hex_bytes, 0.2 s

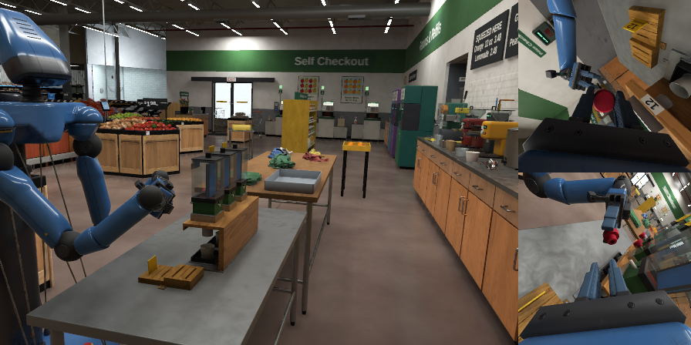R -332 387 1382, -1 39 92, 51 -79 35, 19. L -361 395 1497, 31 22 -93, 63 68 37, 37. Base. Camera 634, 0 18 98, 100 -3 0

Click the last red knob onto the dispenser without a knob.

7D87377868377CE692CEE7D27E076881171A674FFF800800800
